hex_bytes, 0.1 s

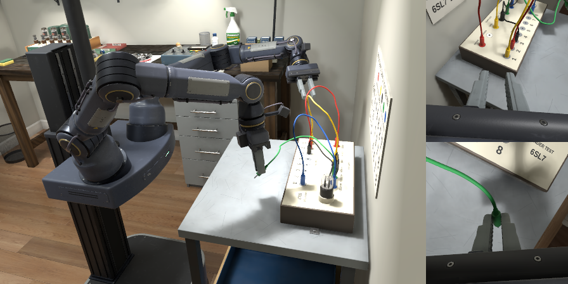R 83 534 843, 11 99 -11, 20 -13 -97, 11. L 295 476 1205, 6 54 -84, -100 -1 -7, 22. Base. Camera 1492, -4 47 88, 100 9 0

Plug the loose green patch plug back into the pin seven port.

8BF7C07F07E78D985CFFF800800800800800800CBA800800800
